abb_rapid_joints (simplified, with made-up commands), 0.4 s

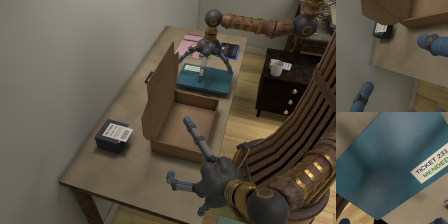R joints 23 -8 -15 106 -1 -94 98, 497 -275 906, 7 1 -100, -28 -96 -3, 195, tips 0 -137 159, 138 0 162, 0 138 162, -138 0 162. L joints 70 22 -33 81 71 -98 -3, 629 479 1097, 47 -71 -53, -87 -47 -14, 112, tips 0 68 179, 147 0 157, 0 -65 179, -144 0 159. Torso joints 644. Base. Camera 692 925 1776, 0 -71 -71, -100 1 -1
T_ROB_R: MoveAbsJ [23.3,-7.9,-15.4,105.5,-0.8,-94.0,98.4], v10, fine, tool0;
T_ROB_R: g_MoveTo 195.4;
T_ROB_R: Set_thumb [0.0,-136.8,158.9];
T_ROB_R: Set_index [138.0,0.0,161.8];
T_ROB_R: Set_middle [0.0,138.0,161.8];
T_ROB_R: Set_ring [-138.0,0.0,161.8];
T_ROB_L: MoveAbsJ [70.2,21.7,-32.8,81.2,70.8,-98.0,-3.4], v10, fine, tool0;
T_ROB_L: g_MoveTo 112.5;
T_ROB_L: Set_thumb [0.0,67.5,178.7];
T_ROB_L: Set_index [146.6,0.0,157.0];
T_ROB_L: Set_middle [0.0,-64.6,178.7];
T_ROB_L: Set_ring [-144.3,0.0,159.1];
Set_torso [644.2];
Set_base [0.0,0.0,0.0];

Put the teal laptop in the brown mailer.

T_ROB_R: MoveAbsJ [23.0,-6.9,-15.9,102.9,-1.8,-95.8,101.4], v50, fine, tool0;
T_ROB_R: Set_thumb [0.0,-137.2,158.3];
T_ROB_R: Set_index [138.2,0.0,161.4];
T_ROB_R: Set_middle [0.0,138.2,161.4];
T_ROB_R: Set_ring [-138.2,0.0,161.4];
T_ROB_L: g_MoveTo 115.1;
T_ROB_L: Set_thumb [0.0,66.8,178.6];
T_ROB_L: Set_index [145.1,0.0,158.0];
T_ROB_L: Set_middle [0.0,-67.2,178.6];
T_ROB_L: Set_ring [-145.2,0.0,157.9];
Set_base [-0.1,0.0,0.0];
